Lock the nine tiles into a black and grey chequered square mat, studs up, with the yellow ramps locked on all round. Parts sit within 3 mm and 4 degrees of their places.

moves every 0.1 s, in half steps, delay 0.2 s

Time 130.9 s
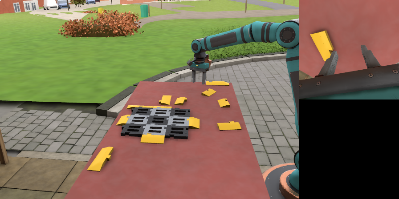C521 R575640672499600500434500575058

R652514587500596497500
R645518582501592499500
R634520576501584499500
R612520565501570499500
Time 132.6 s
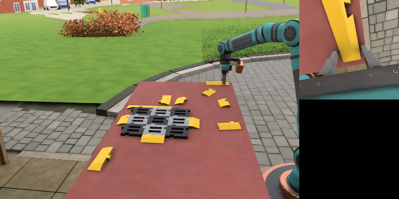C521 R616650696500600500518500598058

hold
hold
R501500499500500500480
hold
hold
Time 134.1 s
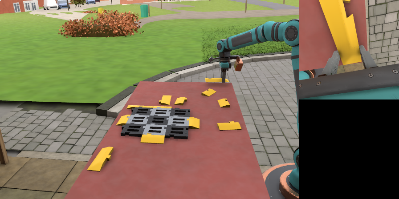C521 R611645692500600500506500600049

R392480385499408501500
R387482379499404501500
R384484376500400503500
R382486374500398503500
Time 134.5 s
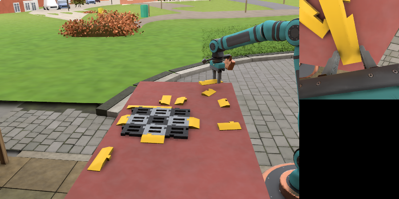C521 R595642675501600500459501591049

R382486374500398503500
R382488374499398501500
R382490374499398501500
R382492374499398501500
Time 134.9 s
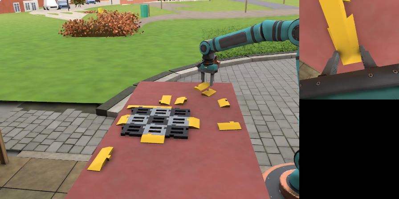C521 R578640658501600500421500561049

R382492374499398501500
R382492374499398501500
R382494374499398501500
R382496374499398501500
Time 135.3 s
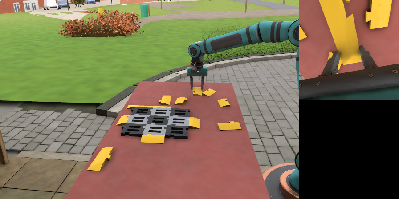C521 R557639636501600501400501502049

R382496374499398501500
R382496374499398501500
R382498374499400501500
R381500373499400501500
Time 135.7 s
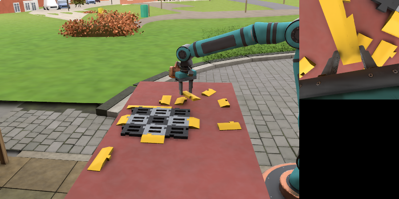C521 R538639617501600501415501447049

R381500373499402501500
R382502374497402500500
R382502374497402500500
R382504374497402500500
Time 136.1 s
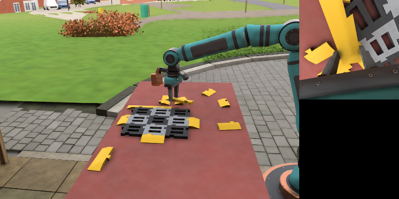C521 R519639597500600501455501411049

R381504376499404501500
R381506376499404501500
R381508376499406501500
R381510376499406501500
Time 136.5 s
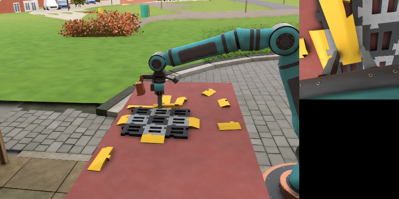C521 R499640578500600501507501400049

R381510376499406501500
R381512376499408501500
R381512376500408500500
R384514376499410499500
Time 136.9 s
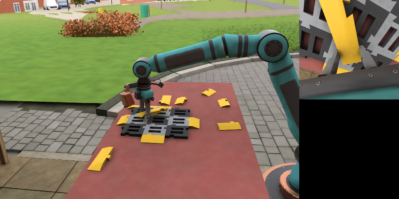C521 R480642558500600501556501417049

R384516379500412500500
R392516387499418501500
R403518399499426501500
R427516421499442501500
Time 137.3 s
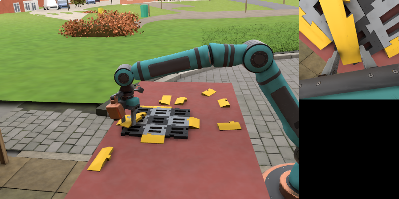C521 R461645539500600501589500454049

R449516444500460500500
R471508467500476500500
R486504486
hold
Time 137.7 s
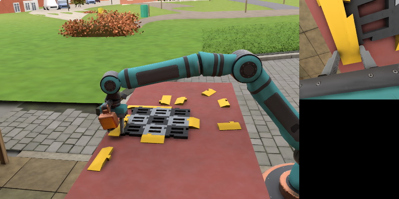C521 R451648528500600501598500479049

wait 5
R503496503
hold
hold
R501494501496500501500
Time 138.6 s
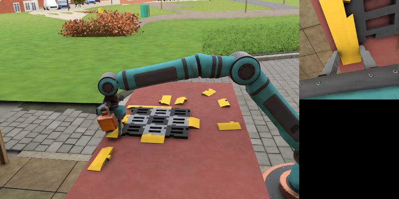C521 R450648528500600500598500481049

R500492503493500501500
R500496503493500501500
R501502501
R503504503
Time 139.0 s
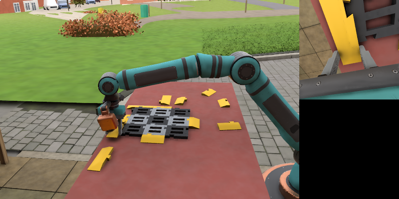C521 R450648528500600498598500481049

R506504506
R506510506503502500500
R504518504506502500500
R503522500
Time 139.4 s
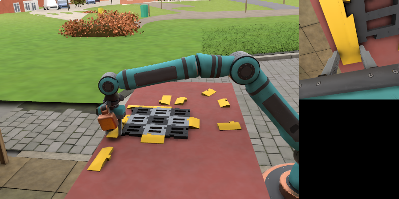C521 R450649528499600497598500481049

R501522499
hold
R503502500
R503500500
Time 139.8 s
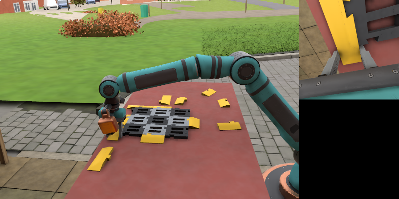C521 R450653528500600500598500481049

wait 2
R501500501500500500510
R501500501500500500509
hold
R503500500
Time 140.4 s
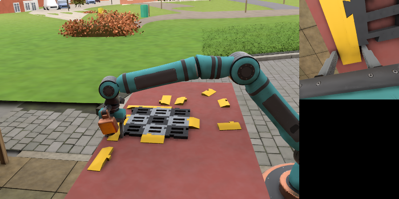C521 R450653528500600500598500481059

R503486500
R503460500
R500440489
R498434472
R491444442
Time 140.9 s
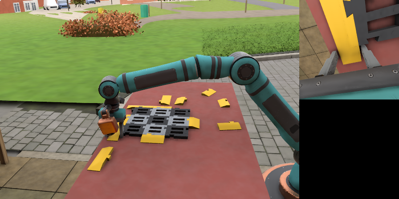C521 R450650528500600500598500481058

R485454409
R478464382500502500500
R477474364
R476486354500502500500
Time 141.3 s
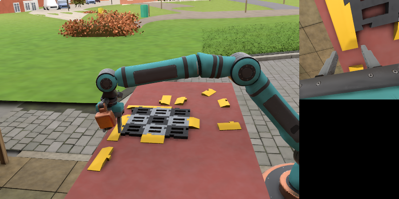C521 R449642520500600500598500481058

R475500350500502500500
R476516354500504500500
R477526364
R483532386
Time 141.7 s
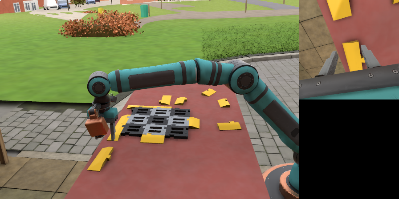C521 R444640495500600500598500479058

R488534415499502501500
R493528446
R496518470
hold
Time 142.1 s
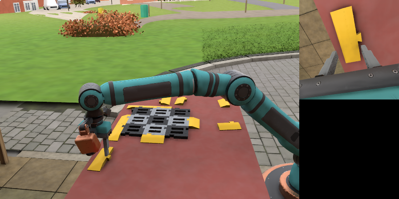C521 R440645477500600501597500478058

hold
hold
hold
R503506500
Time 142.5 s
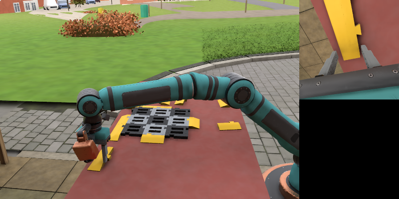C521 R440647475500600500597500477058

R503516500
R503526500
R503528503
R503522503
hold
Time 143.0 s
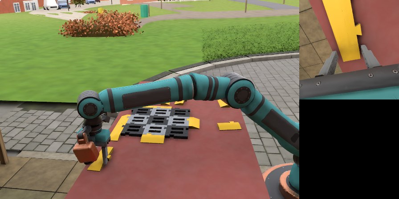C521 R440650474500600500597500477058

hold
R503500500500500500480
hold
hold
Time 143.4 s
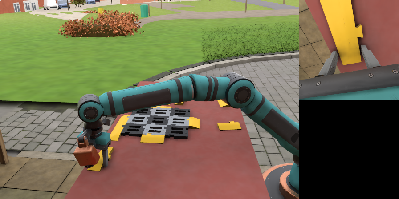C521 R440653475500600500597500477058

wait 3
R501474501
R503450503500502500500
R517438517500512500500
R533446535500522500500
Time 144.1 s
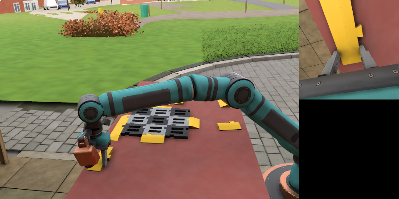C521 R440652475500600500597500477049

R557460562500540500500
R577470584500554500500
R595472602500568500500
R608474613500576500500
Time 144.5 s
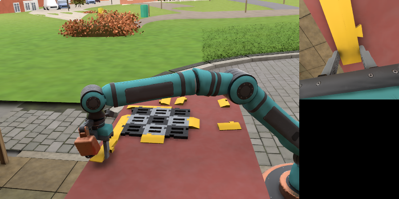C521 R445644481500600500593500464049

R612478620500582500500
R615482620501582499500
R615486623503584500500
R615488623503584500500
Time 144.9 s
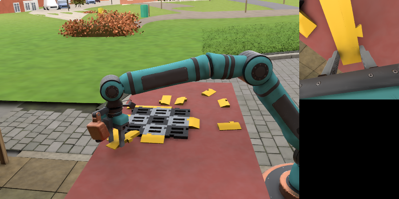C521 R462641498500600499570500429049

R615490623500586500500
R615490623500586500500
R616492621500586500500
R616494621501586499500
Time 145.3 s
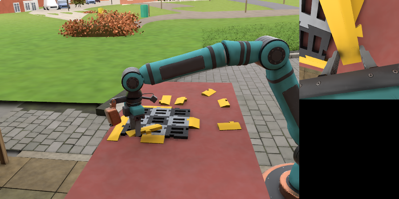C521 R478640515500600500536500407049

R616498621501588499500
R615500623501590499500
R615502623501590499500
R615502623501590499500
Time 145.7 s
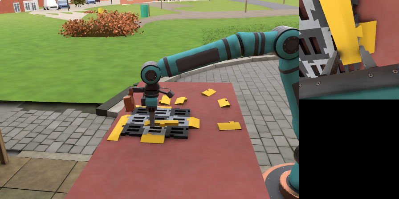C521 R498639536500600500482500402049

R613504621501592499500
R613506621501592499500
R613510621501594499500
R613512621501596499500
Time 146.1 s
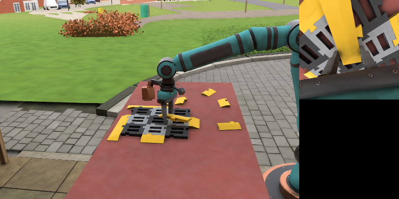C521 R516640556500600500436500423049

R613516621501596499500
R612518620501596499500
R605520613501590499500
R594520601501582499500
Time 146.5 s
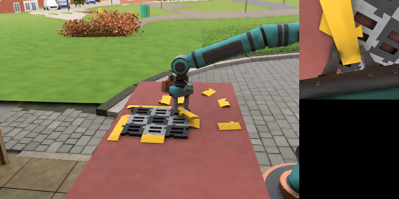C521 R534643575500600499406500467049

R573520579501564499500
R553518558501546499500
R530512535501528499500
hold
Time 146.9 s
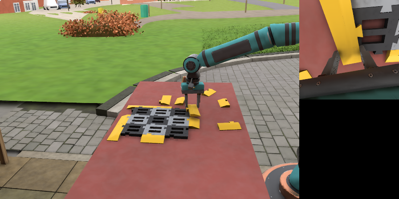C521 R549647590500600499400500510049

hold
hold
hold
hold
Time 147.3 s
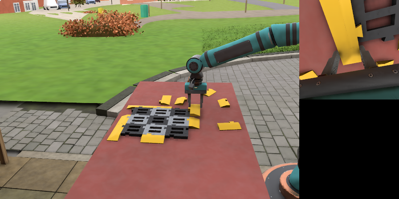C521 R552648593501600500402501519049

hold
hold
R500498497
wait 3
R503496500503500500500
R503498500506500500500
R503500500507500499500
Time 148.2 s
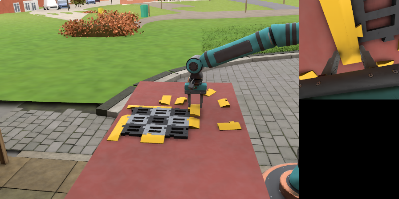C521 R551648593501600500402501519049

R503504500
R500506497
R497506494
R499510496496500501500
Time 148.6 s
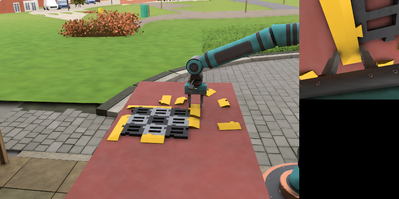C521 R552649593501600503402501518049

R500518497493500501500
R501520499
R503520500
hold
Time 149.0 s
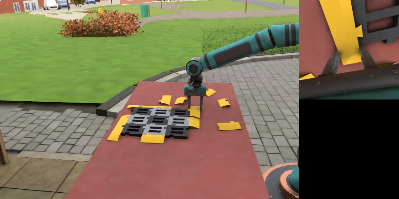C521 R551652593501600500402501519049

R501502499
hold
hold
R501500499500500500510
R501500499500500500509
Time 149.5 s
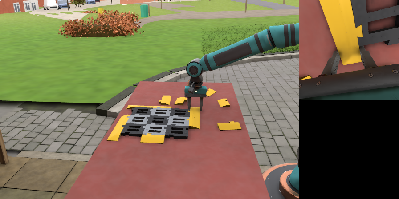C521 R551653593500600500402500518049

hold
hold
R503486500
R503460500
R507442510500494500513
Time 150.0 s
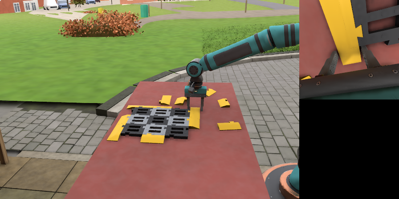C521 R551652593500600500402500518058

R515438527500486500500
R526448556500474500525
R539456587500460500500
R551464614500448500513
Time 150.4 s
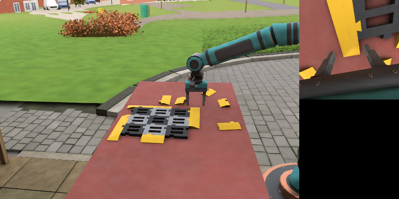C521 R553644597500600500401500512084

R561470633500438500500
R566482644500434500513
R568490649501430499500
R569502650501430499500
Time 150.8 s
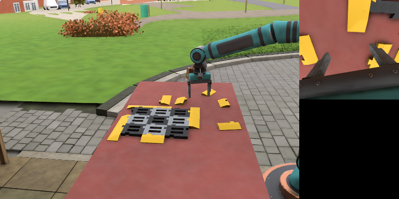C521 R560639613500600500401500486107

R569510650503428500500
R566522644501430501500
R562530634501436501500
R551534611501446499500
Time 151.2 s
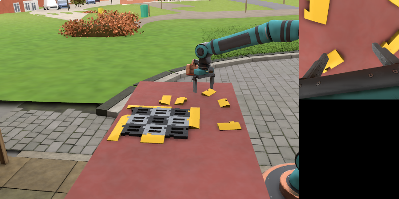C521 R571640637500600499414500449110

R541534583501458499500
R527528554501472499500
hold
R508506511
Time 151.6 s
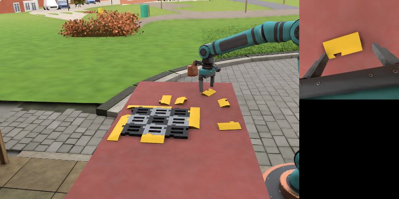C521 R579646655500600499434500425110

hold
hold
hold
R500502497
R500508497
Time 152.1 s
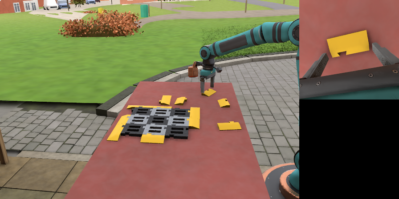C521 R580647657500600500436500423110

R500512497
R500514497
R501510499
hold
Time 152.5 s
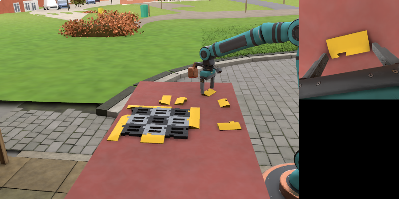C521 R580649657500600500436500423110

hold
hold
R500498497501500501478
hold
hold
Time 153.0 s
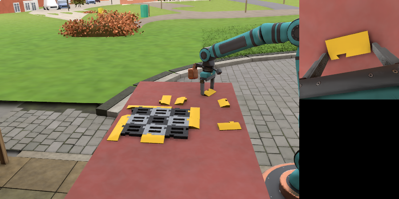C521 R580650657500600500436500423110

hold
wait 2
R501470499
R499446496500498500500
R489434483500484500500
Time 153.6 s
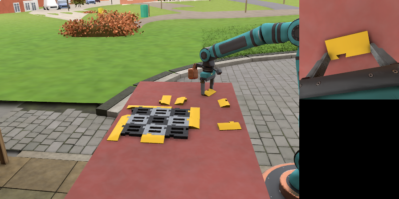C521 R580650657500600500436500423099

R477442464500468500500
R456454440500442500500
R440462417500420500500
R424470395500402500500
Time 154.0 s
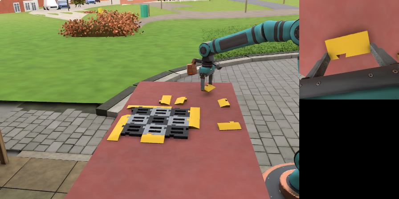C521 R577641653500600500448500415099

R416476384500392500500
R411484378500386500500
R409490376499382501500
R409500376497380500500
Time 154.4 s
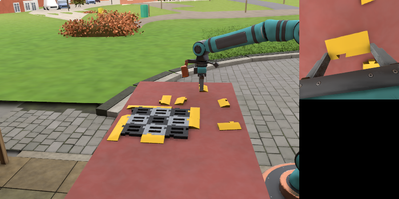C521 R564637636500600501502501400099

R409506376497380500500
R408516375497382500500
R409522376499384501500
R416528384499390501500
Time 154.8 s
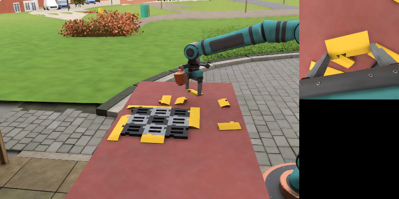C521 R549638617500600501563500422099

R424532395499402501500
R441534418500422500500
R457532441500444500500
R477522464500468500500
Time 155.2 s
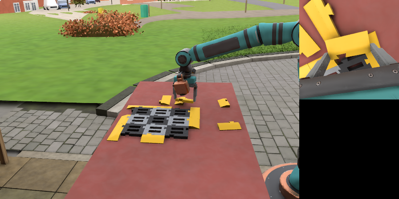C521 R536643600500600501595500468099

R489510483499484501500
hold
R500498497
hold
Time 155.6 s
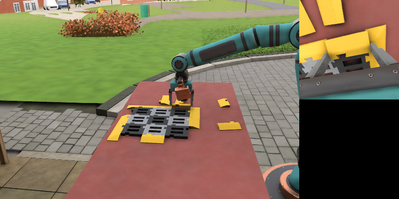C521 R533646596500600500598500482099

hold
R503498500499500493500
R503498500499500487500
R501502501499502487500
R501506499
